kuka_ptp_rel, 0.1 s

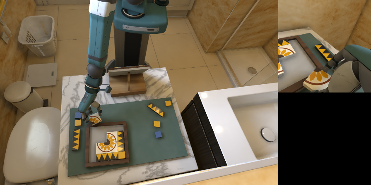R joints 18 46 106 -15 42, 653 -163 59, 32 32 -89, 63 -77 -5, 29, tips 15 15 124, 15 75 125, 7 43 67. Torso joints 571. Base. Camera 936 -13 822, -49 7 -87, -1 100 9

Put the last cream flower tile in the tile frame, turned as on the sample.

PTP_REL {A1 -1.85, A2 0.27, A3 -1.33, A4 1.17, A5 -0.18}
GRIP(14.2)
